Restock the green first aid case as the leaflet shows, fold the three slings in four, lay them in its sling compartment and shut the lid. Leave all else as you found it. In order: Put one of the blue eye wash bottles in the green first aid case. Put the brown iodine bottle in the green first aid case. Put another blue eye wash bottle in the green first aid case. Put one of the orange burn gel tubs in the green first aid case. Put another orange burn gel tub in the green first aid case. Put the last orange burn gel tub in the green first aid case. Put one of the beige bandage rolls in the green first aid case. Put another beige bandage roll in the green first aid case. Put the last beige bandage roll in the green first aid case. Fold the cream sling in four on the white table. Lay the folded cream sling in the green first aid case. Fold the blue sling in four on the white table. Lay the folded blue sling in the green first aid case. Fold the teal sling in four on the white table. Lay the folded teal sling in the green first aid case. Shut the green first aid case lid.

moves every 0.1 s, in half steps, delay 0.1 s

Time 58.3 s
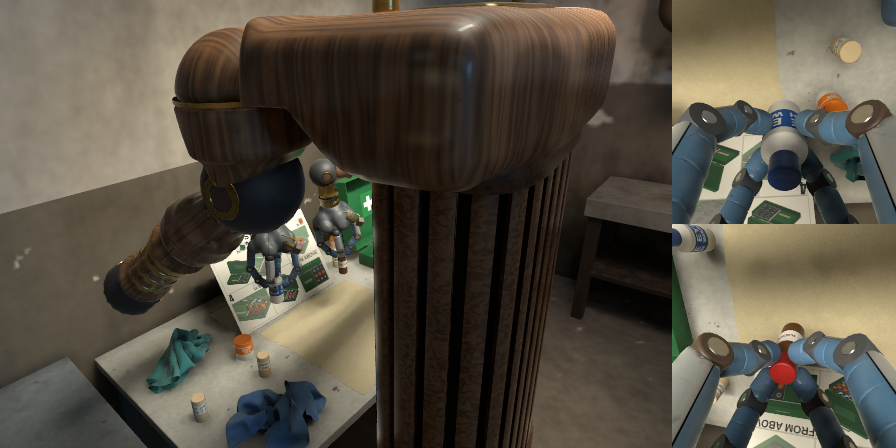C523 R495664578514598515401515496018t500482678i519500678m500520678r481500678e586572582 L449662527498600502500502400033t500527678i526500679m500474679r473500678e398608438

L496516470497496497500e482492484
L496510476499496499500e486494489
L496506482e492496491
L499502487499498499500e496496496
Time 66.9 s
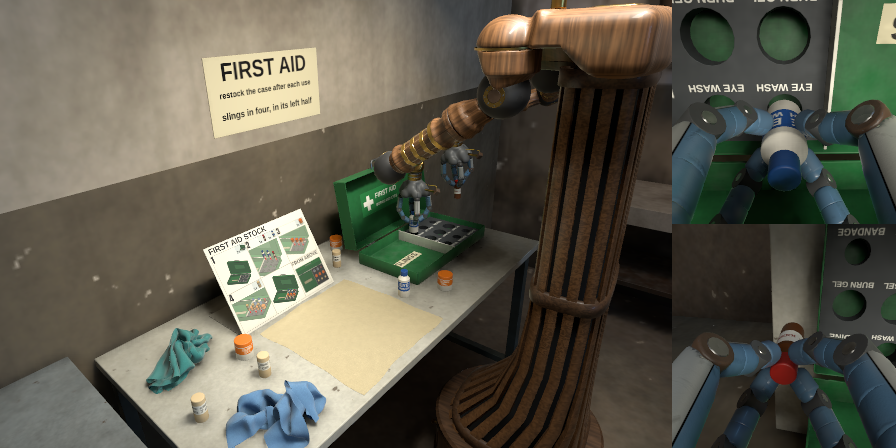C523 R626664737514598515401515497018t500483678i519500678m500520678r481500678e717572740 L574694708500600500503500400033t500527678i526500679m500474679r473500678e539607610

L501508496
L501508496
L501508496e504496507
L500508497
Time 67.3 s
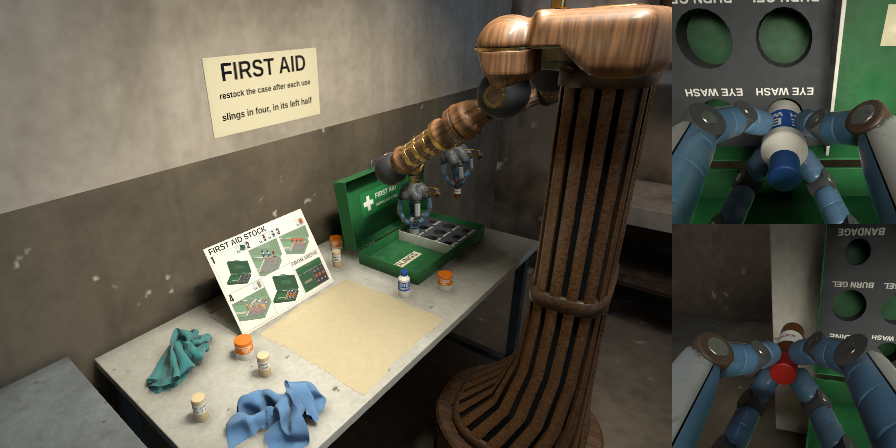C523 R626664737514598515401515497018t500483678i519500678m500520678r481500678e717572740 L574696708500600500503500400033t500527678i526500679m500474679r473500678e540608610

L499508499
L500508497
L501506496
L501508496
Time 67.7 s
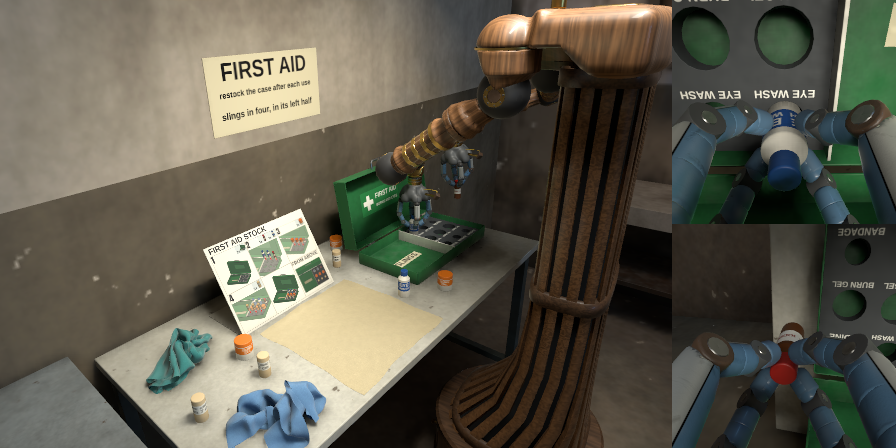C523 R626664737514598515401515497018t500483678i519500678m500520678r481500678e717572740 L574699708500600500503500400033t500527678i526500679m500474679r473500678e540608611

L500508497
L500508497
L500508497
L500508497
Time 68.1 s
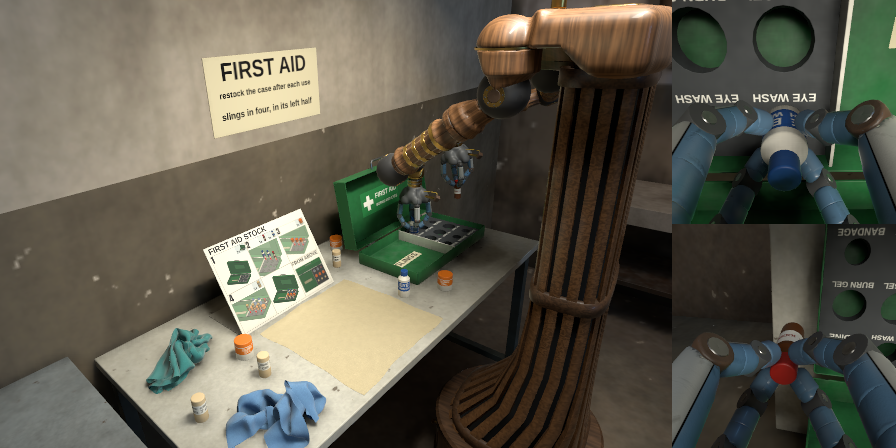C523 R626664737514598515401515497018t500483678i519500678m500520678r481500678e717572740 L574701708500600500503500400033t500527678i526500679m500474679r473500678e541609611

L500498497
hold
hold
hold
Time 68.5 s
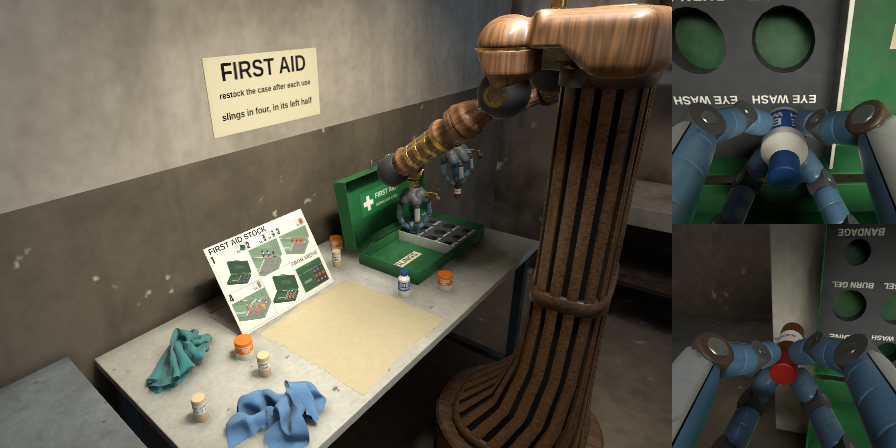C523 R627664737514598515401515497018t500483678i519500678m500520678r481500678e717572740 L574702708500600500503500400033t500527678i526500678m500474679r473500678e541609611

Rt500511494i484498491m501482490
hold
Lt501488494i482501491m501517492r516501492
Lt500495498i492501497m500507497r507500497
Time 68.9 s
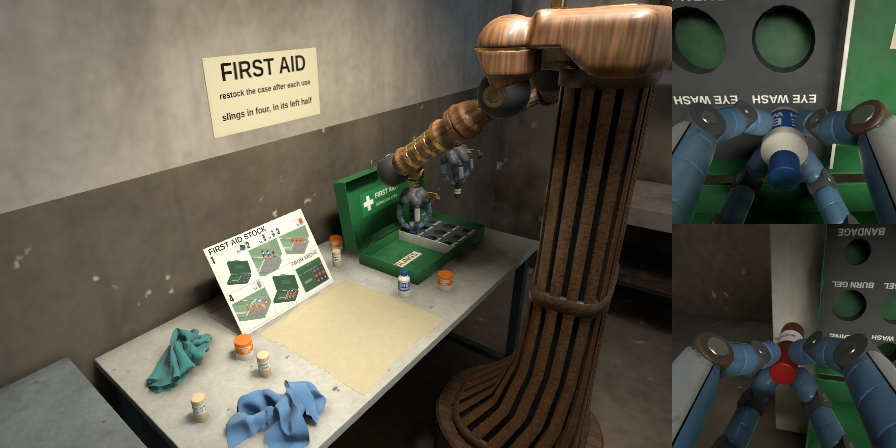C523 R626664737514598515401515497018t500482678i519500678m500520678r481500678e717572740 L574702708500600500503500400034t500527679i527500679m500473679r473500678e541609611

Lt500501500i501500500m500499500r499500500
Lt500501500
Lt500502500i502500500m500499500r499500500
Lt500502500m500498500r498500500
Lt500504500i505500500m500495500r496500500
Lt500507500i508500500m500491500r492500500
Lm500493500
Lr496500500
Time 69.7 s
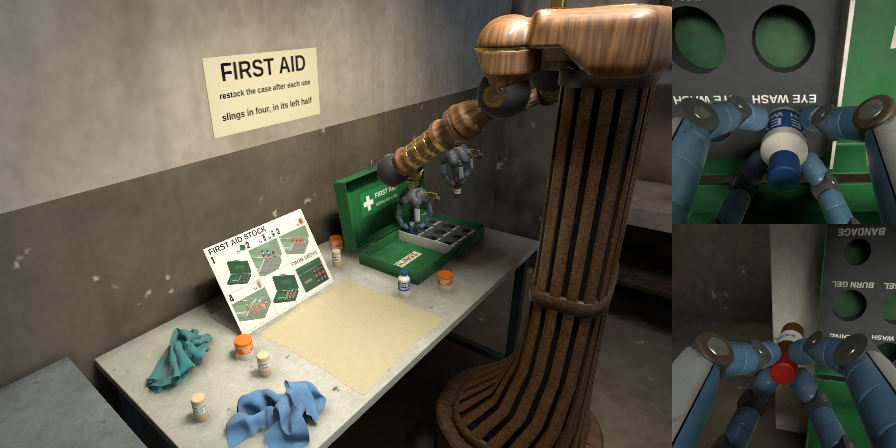C523 R626664737514598515401515497018t500482678i519500678m500520678r481500678e717572740 L574702708500600500503500400049t500534679i534500679m500466679r466500679e541609611

hold
hold
L500490497
L500480497
L500464497
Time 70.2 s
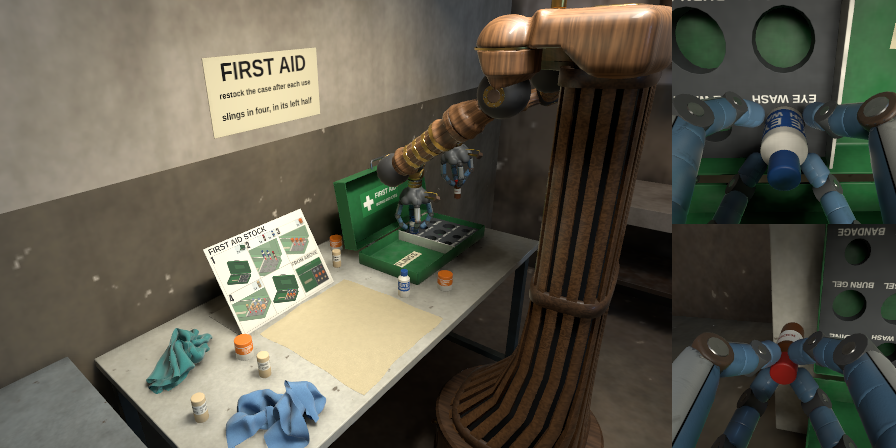C523 R626664737514598515401515497018t500482678i519500678m500520678r481500678e717572740 L574701708500600500503500400054t500537679i537500679m500463679r464500679e541609611

L500450497
L500442497
L501446496
L501460496e490480510
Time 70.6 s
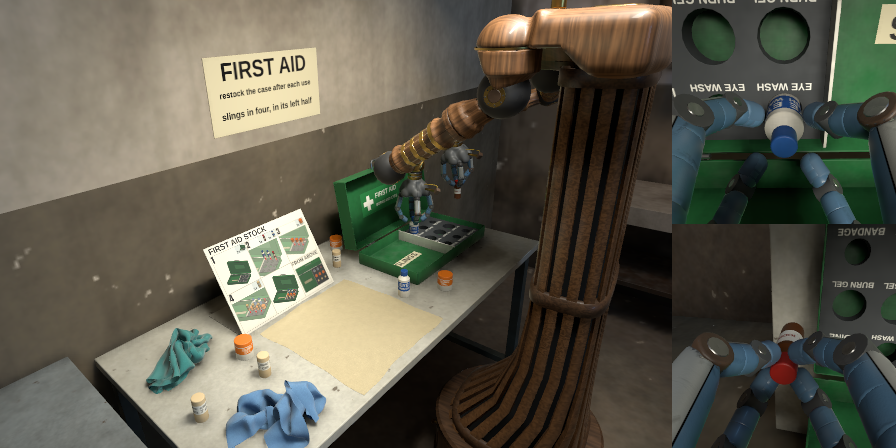C523 R626664737514598515401515497018t500482678i519500678m500520678r481500678e717572740 L574691708500600500503500400054t500537679i537500679m500463679r464500679e538606610

L500476497
L500488500
hold
L501498496
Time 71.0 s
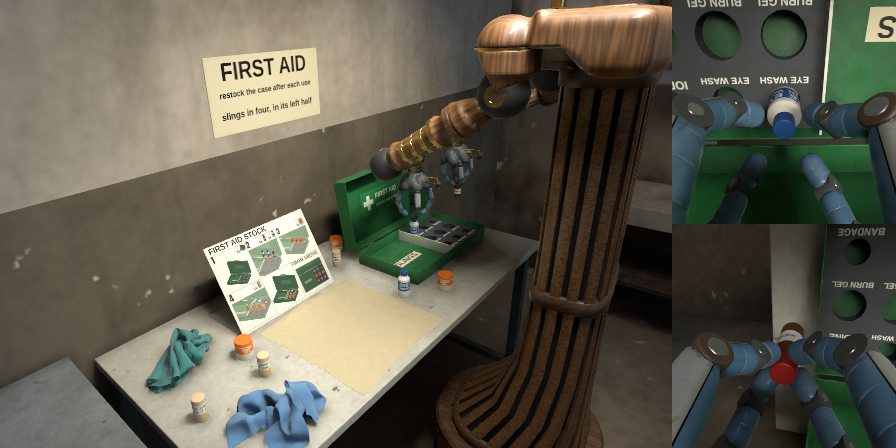C523 R626664737514598515401515497018t500482678i519500678m500520678r481500678e717572740 L574685708500600500503500400054t500537679i537500679m500463679r464500679e536604611

hold
L500498494t500503500i502500500m500498500r497500500
L499496487t500504500i504500500m500496500r496500500
L497494477r496500500
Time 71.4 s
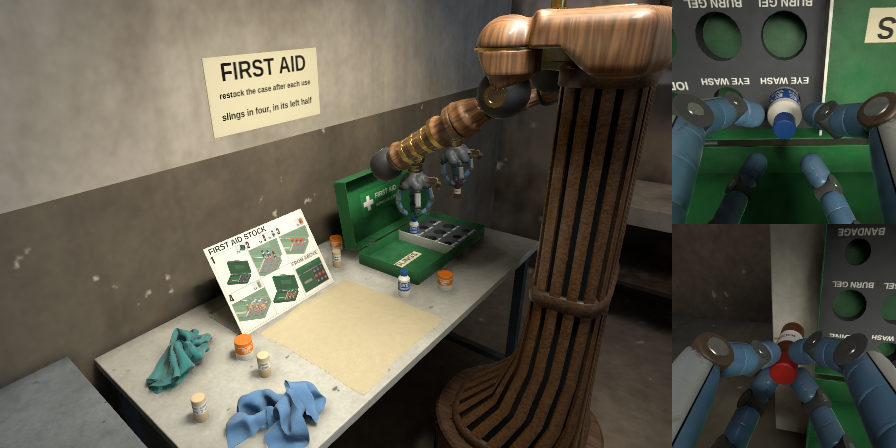C523 R626664737514598515401515497018t500482678i519500678m500520678r481500678e717572740 L574685708500600500503500400054t500537679i537500679m500463679r463500679e536604610

L496488459
L496484439
L495482424
L493480417e466514440
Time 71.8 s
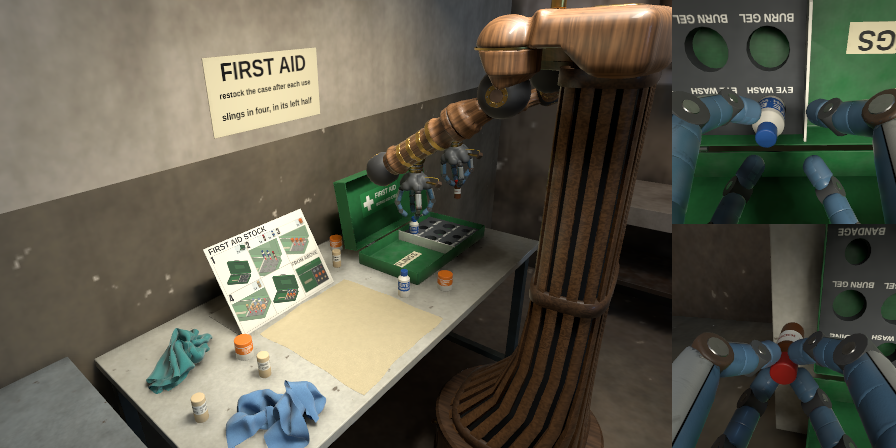C523 R626664737514598515401515497018t500482678i519500678m500520678r481500678e717572740 L574683699500600501503501400061t500540679i541500679m500459679r460500679e532606603

L491482414e466510440
L488486414e471512436
L482494414e474512433
L478498415e474510431
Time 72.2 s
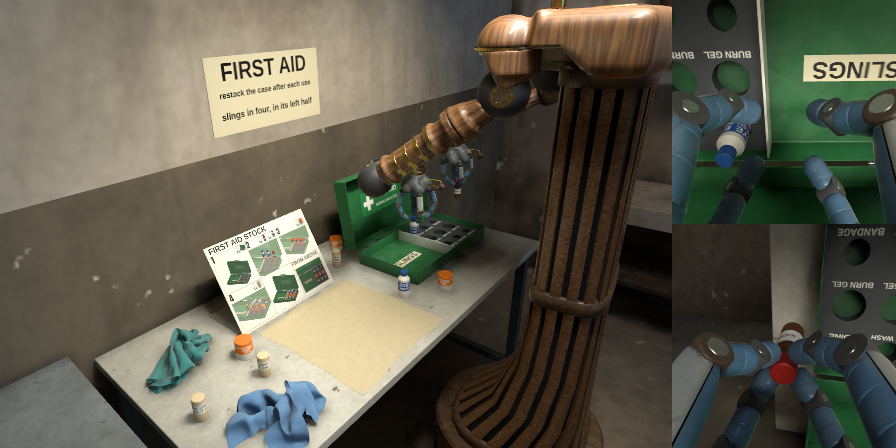C523 R626664737514598515401515497018t500482678i519500678m500520678r481500678e717572740 L572679681500600501503501400061t500541679i541500679m500459679r459500679e524610587

L477500414e476510428
Ri484500491r515501492 L474502414e479508425
L474502414e481504424
L474502414e481500424
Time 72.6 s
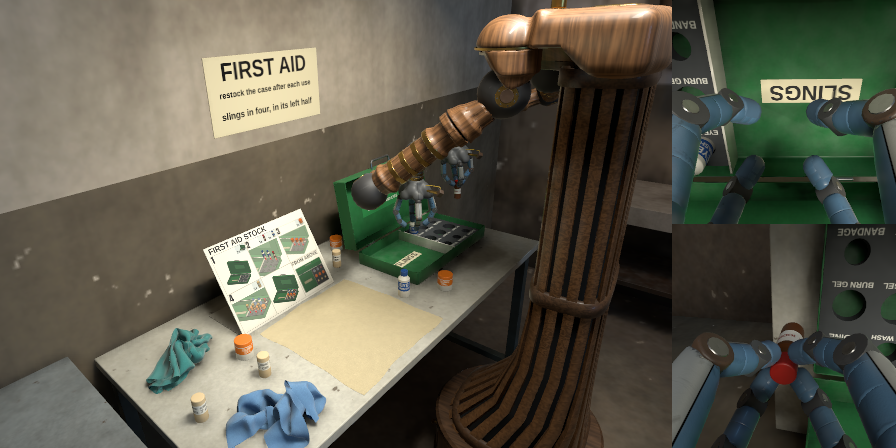C523 R626664737514598515401515497018t500482678i519500678m500520678r481500678e717572740 L568679665500600501503501400061t500541679i541500679m500459679r459500679e519613569

L474504414e482496422
L472504415e484494421
L472502415e485490419
L474502414e486486418
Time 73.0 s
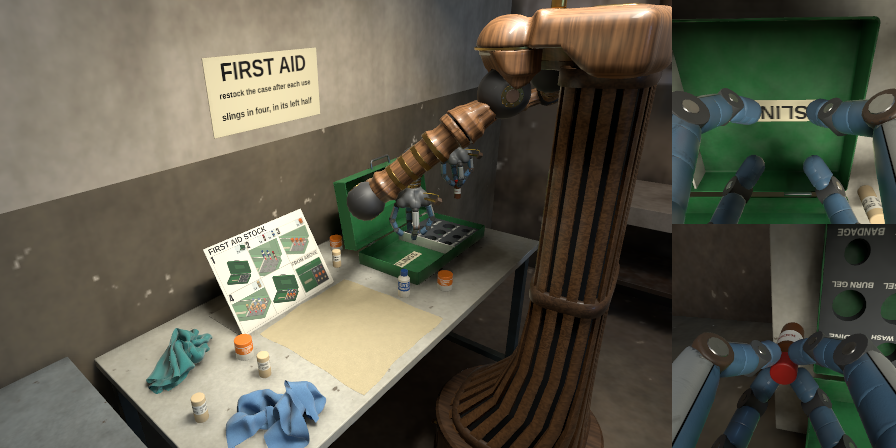C523 R626664737514598515401515497018t500482678i519500678m500520678r481500678e717572740 L561680644500600501503501400061t500541679i541500679m500459679r459500679e515612549

L474502414e489482418
L472502415e491478416
L472502415e495474415
L474502414e498470415
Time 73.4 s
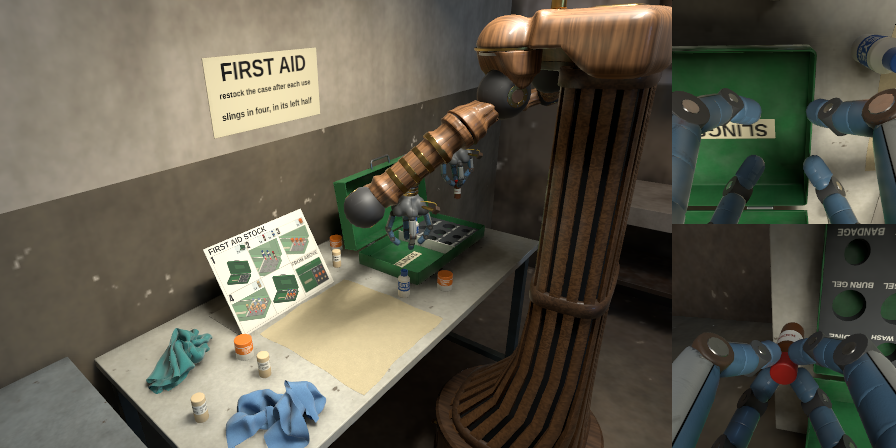C523 R626664737514598515401515497018t500482678i519500678m500520678r481500678e717572740 L556681625500600501503501400061t500541679i541500679m500459679r459500679e513609529

L474502414
L475502415
L476502425
L481502435
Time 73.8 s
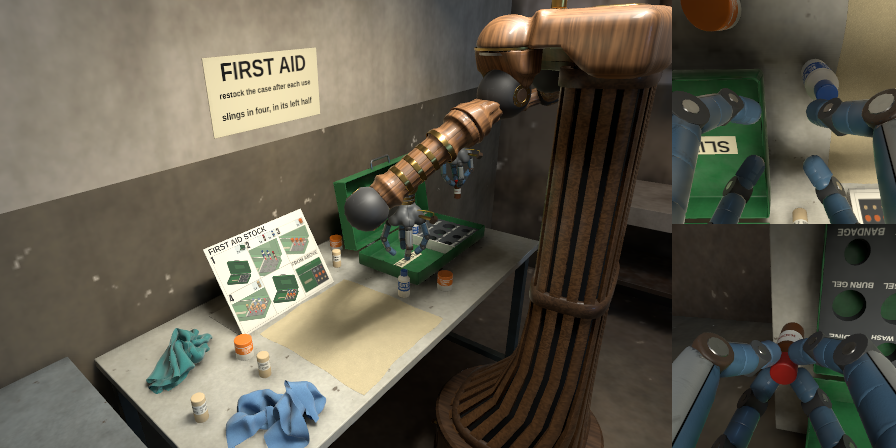C523 R626664737514598515401515497018t500482678i519500678m500520678r481500678e717572740 L550681606500600501503501400061t500541679i541500679m500459679r459500679e514601509

L488500453
L493500473
L496500487
hold
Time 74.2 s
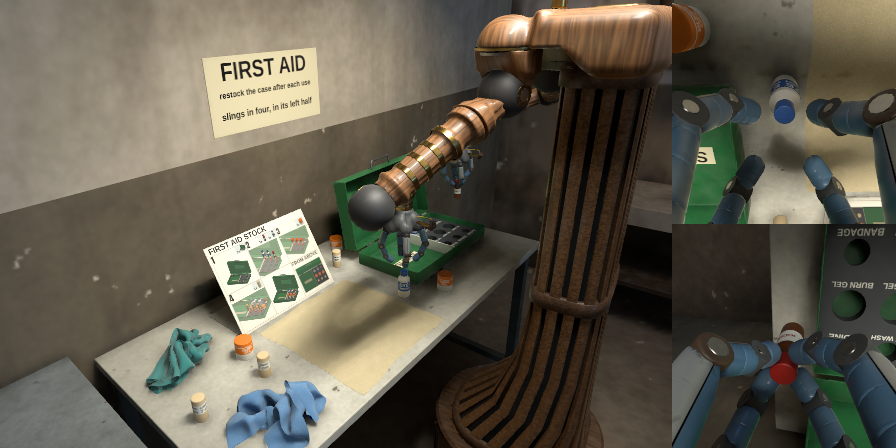C523 R626664737514598515401515497018t500482678i519500678m500520678r481500678e717572740 L547681596500600501503501400061t500541679i541500679m500459679r459500679e516596497

hold
hold
L503504497
L503512497
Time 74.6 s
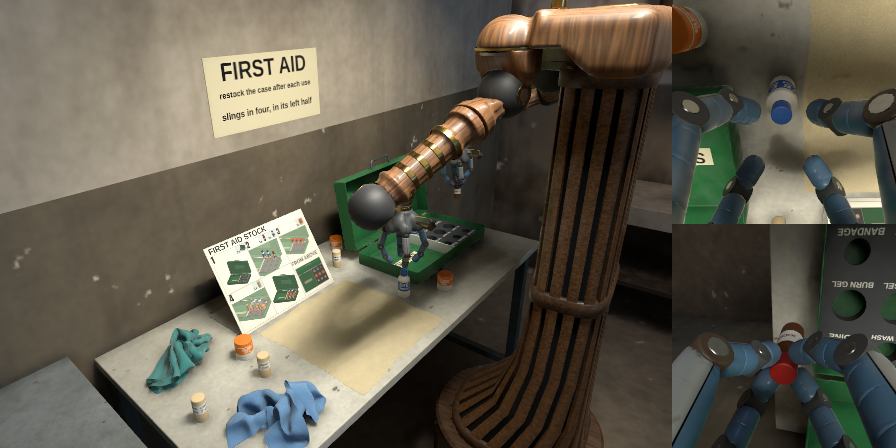C523 R626664737514598515401515497018t500482678i519500678m500520678r481500678e717572740 L547681596500600500503500400061t500541679i541500679m500459679r459500679e516596497

L503522497
L503532497
L504540496
L504544496
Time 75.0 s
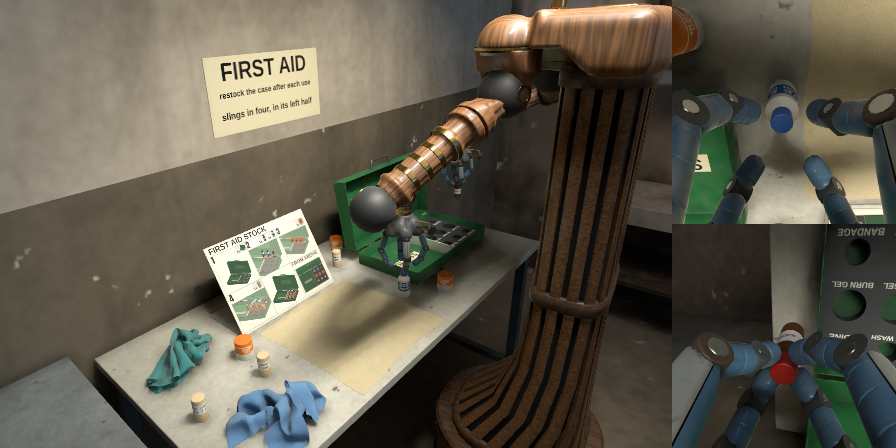C523 R626664737514598515401515497018t500482678i519500678m500520678r481500678e717572740 L547685596500600500503500400061t500541679i541500679m500459679r459500679e517598498

L503546497
L506546497
Rt501510494m501481489r515500492 L503540497
L501534499
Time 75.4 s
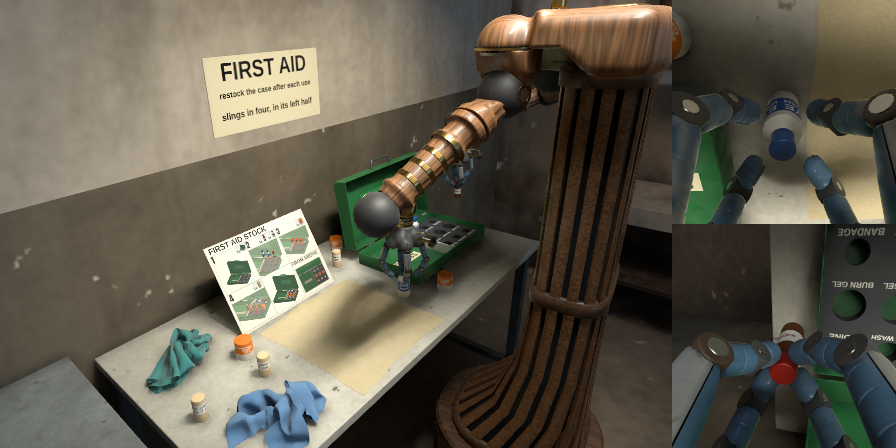C523 R626664737514598515401515497018t500482678i519500678m500520678r481500678e717572740 L548697595500600500503500400061t500541679i541500679m500459679r459500679e519602498

L501524499
L500514497
L500506497
hold
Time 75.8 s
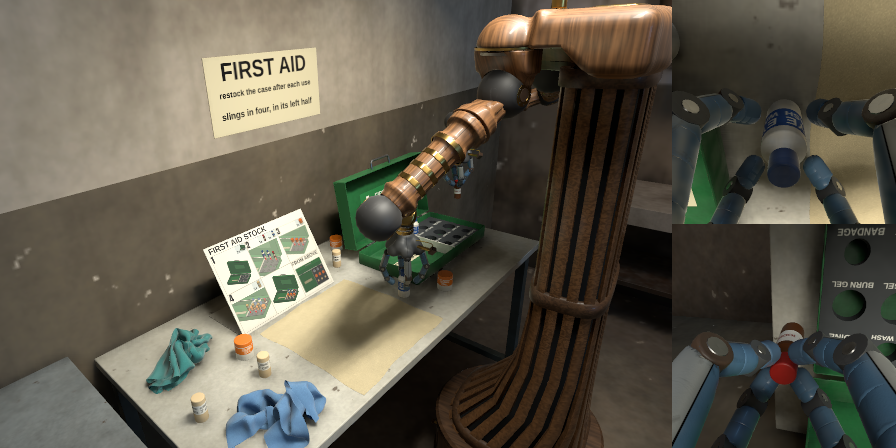C523 R626664737514598515401515497018t500482678i519500678m500520678r481500678e717572740 L548703595500600500503500400061t500541679i541500679m500459679r459500679e520604499

hold
hold
Lt500495500i494500500m500506500r505500500
hold
Lt500495500i494500500m500506500
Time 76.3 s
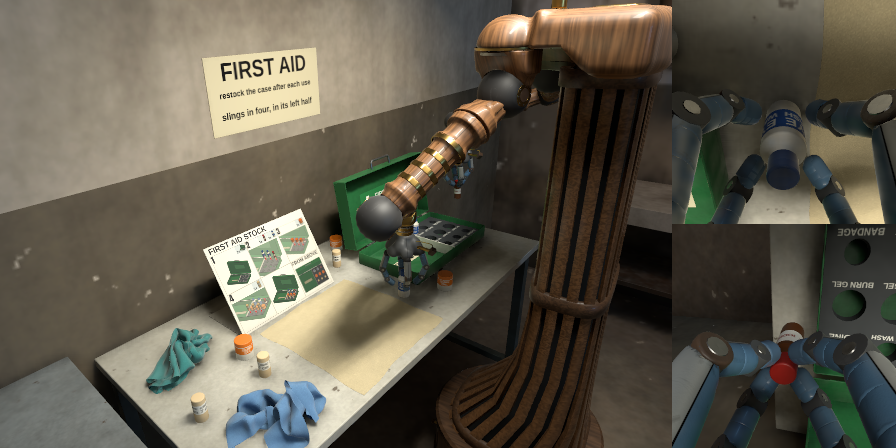C523 R626664737514598515401515497018t500482678i519500678m500520678r481500678e717572740 L548703595500600500503500400057t500538679i539500679m500462679r461500679e520604499

Lt500495500i494500499m500506499r505500500
Lt500495500i494500499m500506499r505500500
Lt500495500i494500500m500506500r505500500
Lt500495500m500505500r505500500
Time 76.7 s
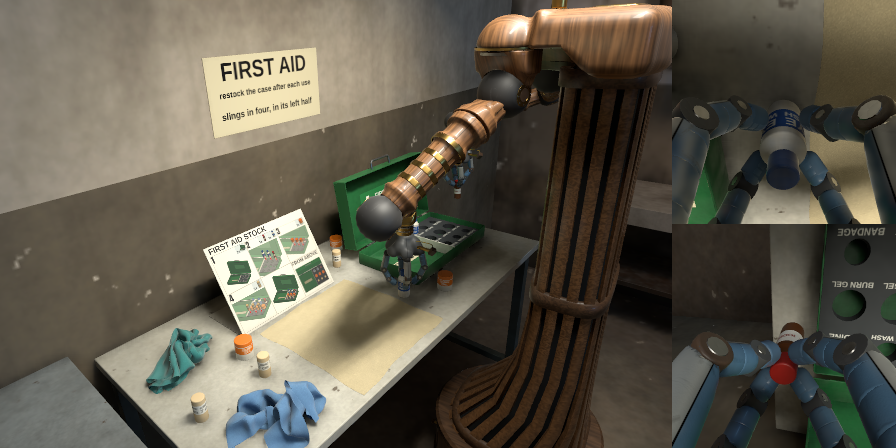C523 R626664737514598515401515497018t500482678i519500678m500520678r481500678e717572740 L548703595500600500503500400043t500532679i531500679m500469679r467500679e520604499

Lt500495500i496500500m500505500r505500500
Lt500495500i495500500m500500499r505500500
Lt500500499i498500500m500499500r505500500
Lt500497498i495500498m500506498r504500498
Lt500491496i488500494m500515494r511500494
